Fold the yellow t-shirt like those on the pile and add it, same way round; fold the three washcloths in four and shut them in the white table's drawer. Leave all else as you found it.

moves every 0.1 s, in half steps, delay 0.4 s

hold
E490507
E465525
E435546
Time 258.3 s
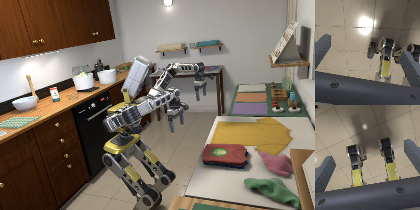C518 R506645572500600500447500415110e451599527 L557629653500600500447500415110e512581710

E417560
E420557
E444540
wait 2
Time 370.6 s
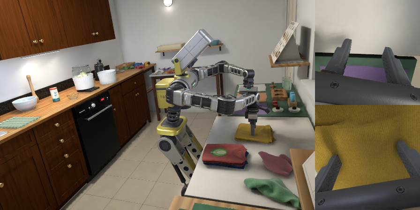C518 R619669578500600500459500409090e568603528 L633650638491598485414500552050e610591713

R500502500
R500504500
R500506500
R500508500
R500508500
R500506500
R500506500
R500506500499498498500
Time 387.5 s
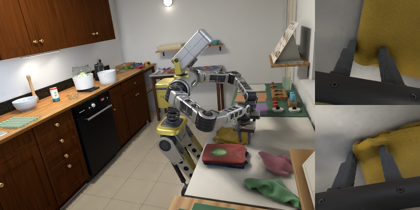C518 R599673555507599512413500549036e539611504 L615672584485595473413500549036e620605669

R491506503 L493504505
R492506503501500502494 L493504505500500500494
R491506505 L492504503
R491504505498500501493 L492506503500500500493
R491506503498500501493 L493506505501500502493
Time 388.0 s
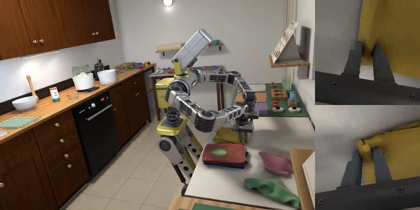C518 R598673556508599512413501549019e538611504 L614672585485595473413500549018e620605670

R492506503 L494504507
R494506502501500502500 L495506504
hold
hold
L499504503
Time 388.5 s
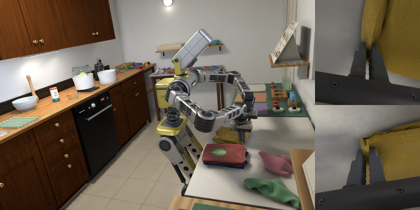C518 R596673557508599512413501549007e537611504 L612672585485595472413501549006e620605671

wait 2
R496496499 L499494503
R496484499 L497484503502500499500
R498476501 L498476501
R497474499 L498472501
R497470499501500502500 L498470501
R498462501 L498464501
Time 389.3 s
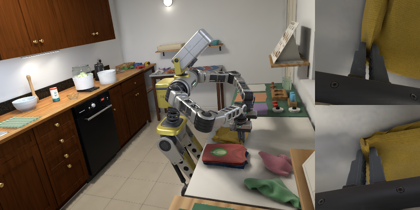C518 R595672557508599512413501550007e537611504 L612672586485595473413500549006e620605672

R497458499 L498458501
R497454499497498499500 L496456501499498498500
R497448499497498497500 L496450499499498496500
R496444499498498494500 L496446501499498496500
R497442497499498496500 L494442500499498496500e502464506
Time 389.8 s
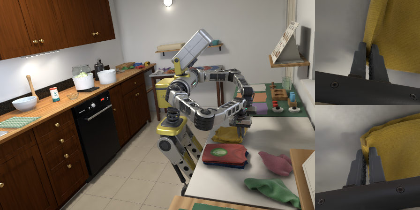C518 R595664557507599513413500550007e537608503 L611664586485595473413500549006e621601672

R497438499497496497500e501488497 L494438500499498496500e500460506
R497436499496496495500e504470499 L496436499498496494500
R497436497498496494500e499460496 L496436499498496494500
R501434496497496492500 L497436499495496493500
R504436492497494491500 L501436497493496492500
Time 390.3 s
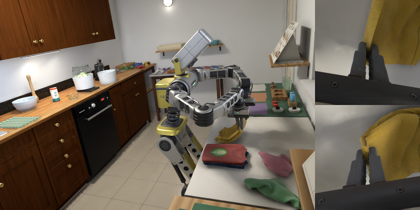C518 R594650557510599511412503548007e536602501 L610650587488595472412503548006e621594674

R506442493494494489500 L503442497492494490500
R507446491494494489500 L502444495494494489500
R510450492497494491500 L502448493495494491500
R511454490497496492500 L504454492495496493500
R512458491495496493500 L506460493495496493500
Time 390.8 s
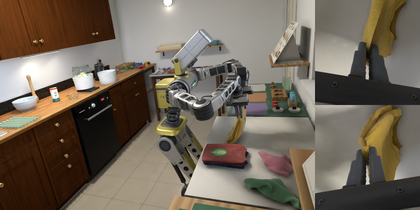C518 R594632556516598508411511544007e536594501 L609632586495595468411511544006e621584675

R512462491495496493500 L506464493495496493500e494472502
R510468492498496494500 L504468494495496493500e494474502
R508472493498496494500 L502472495496496495500e496484499
R508476493498496494500 L503474497498498494500
R509480495 L505478496499498496500
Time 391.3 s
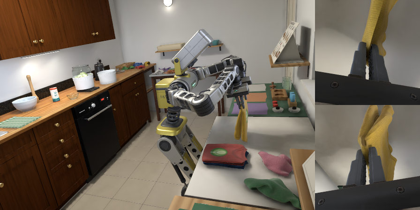C518 R596618553524597505410520539007e536589501 L610619585504593463410520539006e619578676

R505488496499500498500 L501486497
hold
L500500500
hold
hold
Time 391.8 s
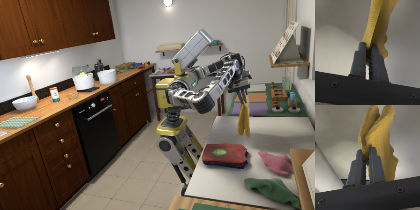C518 R599611552528596504410525536007e537586501 L611611583510591460410526536006e618573675

hold
hold
hold
hold
hold
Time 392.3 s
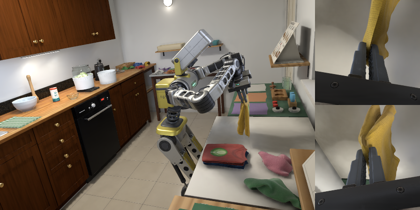C518 R599611551528596504410525536007e537586501 L611610583510591460410525536006e618573675

hold
R500494500e497492499 L500494500e501494502
R500482500e497478499 L500482500e501482502
R500466500e500464500 L500466500e501466502
R500456500e500456500 L500456500e501456502
R500454500e500454500 L500454500e501454502
R500460500e500460500 L500460500e501460502
R500474500e500474500 L500474500e501474502
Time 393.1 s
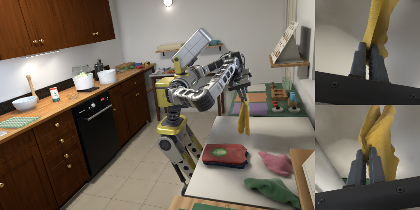C518 R599608551528596504410525536007e537584501 L611608583510591460410525536006e618571675

hold
hold
hold
hold
hold
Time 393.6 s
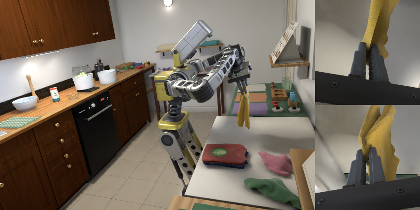C518 R599598551528596504410525536007e537573501 L611598583510591460410525536006e618560675

hold
B498500497
B490500486
R497500499 B479501470
R493498498 L496498500499500498500 B468501453
B460502442
L497498499 B456502436
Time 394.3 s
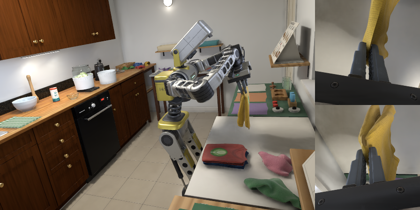C518 R599598551528596504410525536007e536573501 L611598583510591460410525536006e618560675

R498498501 B457503436
B462502442
R502500499 B470502454
L503502500 B480501470
R504502499
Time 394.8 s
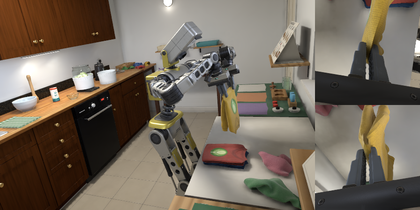C518 R568598545529596499418525552007e498573507 L586598574503591459418526551006e609560663

R506502501 L506502501
hold
hold
hold
hold
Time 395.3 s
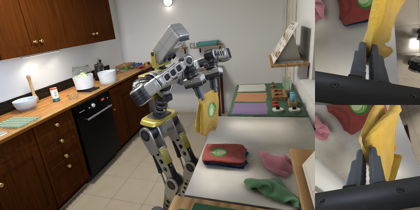C518 R542598544529596495427525563007e467573517 L564598570497591459427526563006e601560655

hold
hold
hold
hold
hold
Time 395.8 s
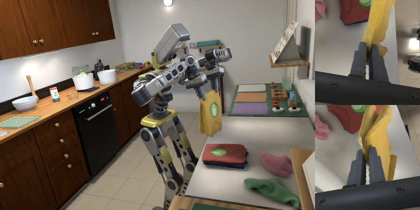C518 R544598544528596495426525563007e469573517 L565598570497591459426526562006e602560655

hold
hold
hold
hold
hold
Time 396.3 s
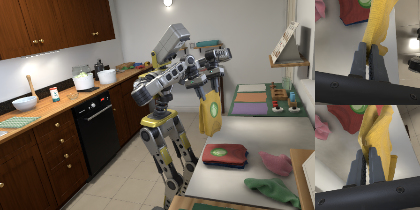C518 R544598544528596495426525563007e469573517 L565598570497591459426526562006e601560655

hold
hold
hold
hold
hold
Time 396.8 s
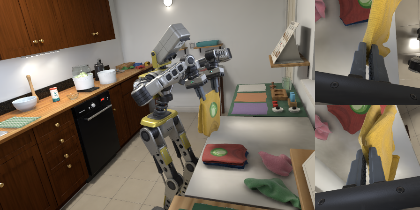C518 R544598544528596495426525563007e469573517 L565598570497591459426526562006e601560655

hold
hold
hold
hold
hold
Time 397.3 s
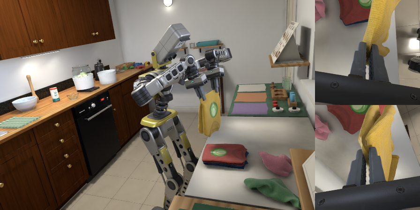C518 R544598544528596495426525563007e469573517 L565598570497591459426526562006e601560655

hold
R502500499 L502500499
R502500496
R502500496500498500500 L502500496
R503500495 L503500495500498500500
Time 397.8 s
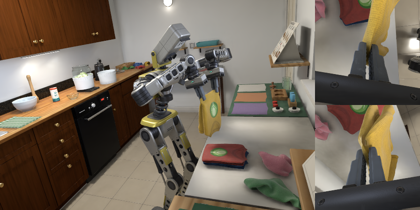C518 R544598544528596495426525563007e469573517 L565598570497591459426526562006e601560655

R505500491 L504500492
R507500489499498498500 L505500491499498498500
R509500485499496498500 L507500489499496498500
R512500483 L507500487
R514500479500496500500 L511500481499496498500
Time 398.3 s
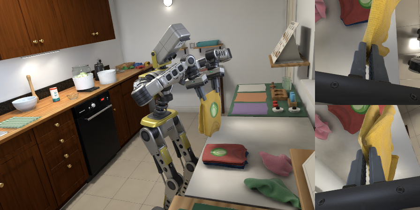C518 R544598543528596495426525562007e469573517 L566598569497591459426526562006e601560655

R517502476499494498500 L514500479499494498500
R520502471499494498500 L514500476497492500500
R523500468499492498500 L514502473497492500500
R525502464497492497500 L517504471499492498500
R526504462497492497500 L521502468499492498500
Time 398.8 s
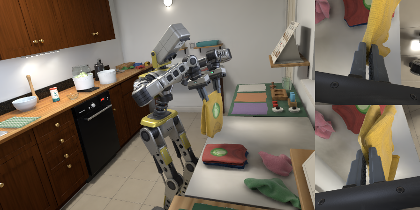C518 R547598539529596495424526560007e469574517 L568598566499591458424527559006e601560652

R529504459497490497500 L521502465496492498500
R532502459497490497500 L522504464496490498500
R533504458497490497500 L525506464499490498500
R535504457497490497500 L525506464499490498500
R536506458497490497500 L525506464497490497500e487496477
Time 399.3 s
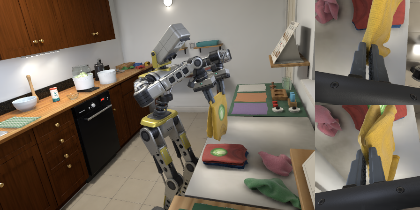C518 R552599531531595496421528554007e471575517 L572599559503590457421528554006e599561647

R536506458497490497500 L525508464496490495500
R534510460499490496500 L524508466496490495500
R534512462498490494500 L523514468497490497500
R532514464496492495500 L525514470497492497500
R532516467497492497500 L523514471497492497500
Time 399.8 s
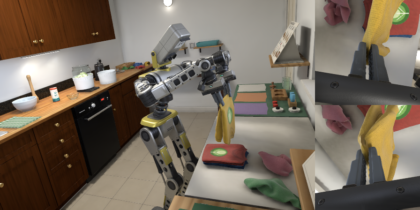C518 R562600518533594498416530545007e477576518 L579600548509589455416531545006e596561641

R530516471497494497500 L520516474499492496500
R527516473499494496500 L518516478499492496500
R522514477499494496500 L516514482499494498500
R519512479497494497500 L515512483499496498500
R517512483 L513512484499496498500
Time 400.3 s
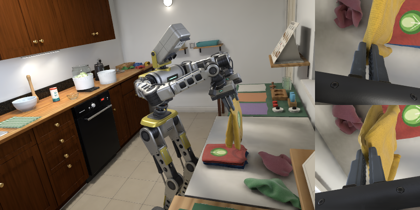C518 R571604508536593500413534537007e484577520 L585604539515588454414534537006e592563634

R514510486499498498500 L511510488499496498500
R511508488499498498500 L508508491499496498500
R511506491499496498500 L507506492
R508504494 L505504496499498498500
R505504496 L505502496
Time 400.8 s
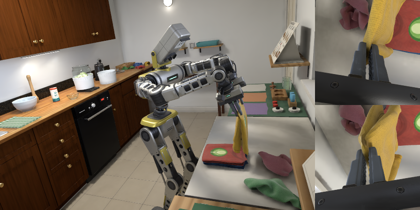C518 R577608502538592501413536532007e490578521 L589608534519587455413536532006e589566630

R503502497
R502502496 L502502499
hold
L500500500
hold
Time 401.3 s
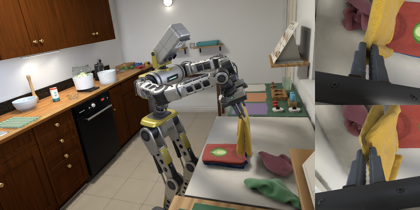C518 R580609500539592501412537530007e493578523 L591609532521587455412537530006e588567628

L500498500500498500500
hold
L500500500
hold
hold
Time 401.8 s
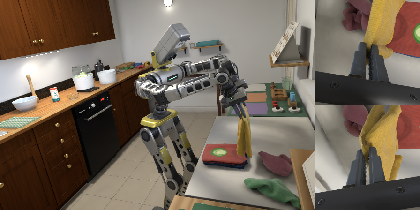C518 R580610499539592501412537530007e493578523 L591610532521587455412537530006e588567628

hold
hold
R500506500499498498500 L500506500499500498500
R500512500 L500512500500500497500
R500514500499500496500 L498514501500500497500
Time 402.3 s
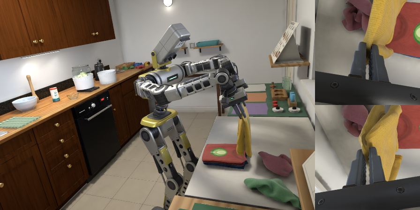C518 R580610499539592501412537530007e493578523 L591610532521587455412537530006e588567628

R500514500 L498514501499500496500
R498514501499500496500 L498516501e501498502
R497516500 L498516501499500498500
R497516500499500496500 L498514501497500497500
R498514501 L498514501499500496500
R497514503499498496500 L497516503499500496500
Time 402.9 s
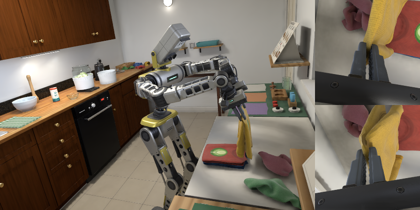C518 R580612499541591501413539530007e491580522 L591612532524586454413540530006e588568628

R496516501498498494500 L496516501499500496500
R493514501498500494500 L495514504498500494500
R491514502498500494500 L491512505498500494500
R488512504497500493500 L488512504497500493500
R481512505497500493500 L484514505498500491500
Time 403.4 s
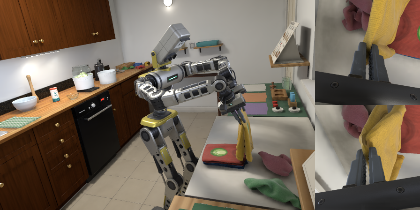C518 R579617500544590500414542529007e488583521 L590617532526585453414543530006e589569629

R475512507498500491500 L478512508498500491500
R473512508497500490500 L473512508497498490500
R472512510497500490500 L470512511497498490500
R470512511497500490500 L470512511497500490500
R471516508497500490500 L472516510497500490500
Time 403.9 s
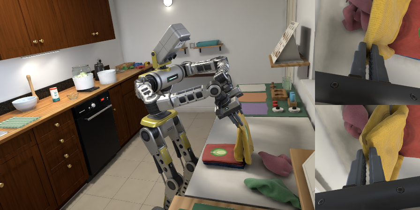C518 R576621501550587498417548528007e480587519 L588621533531582451417548529006e589569629

R473518508497500490500 L472518510497500490500
R473520508497500490500 L472520510497500490500
R473520508497500490500 L472520510497500490500e490496490
R473522508497498490500 L473522508497500490500
R472522507497498490500 L473522508497500490500
